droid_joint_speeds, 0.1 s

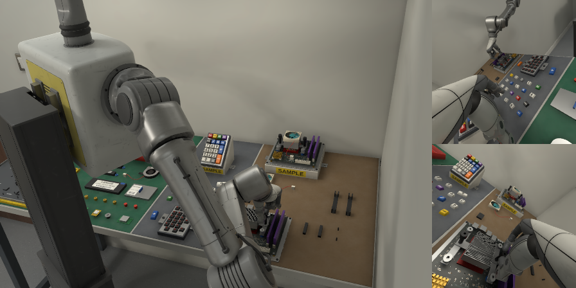R joints -11 53 -41 132 4 -55 42, 386 -261 65, 2 -1 -100, 94 34 1, 6, tips 17 35 121, 19 65 123, 7 49 68, -11 46 61. L joints 27 72 -65 139 58 -42 -11, 378 192 133, 0 0 -100, -14 99 0, 104, tips 9 10 133, 25 -112 135, 7 -113 135, -11 -113 131. Torso joints 906. Base. Camera -307 -903 880, 54 67 -51, 75 -66 -7

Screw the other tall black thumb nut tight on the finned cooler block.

[1.13, 0.94, -1.06, -0.14, 1.56, 1.20, -1.71, 0.95, 0.000, 0.000, 0.000, 0.000, 0.000, 0.000, 0.000, 0.000, 0.000, 0.000, 0.000, 0.000, -0.01, 0.00, 0.00, 0.01, -0.01, 0.00, 0.01, 0.00, 0.000, 0.000, 0.000, 0.000, 0.000, 0.000, 0.000, 0.000, 0.000, 0.000, 0.000, 0.000, -0.001, 0.000, 0.000, 0.00]
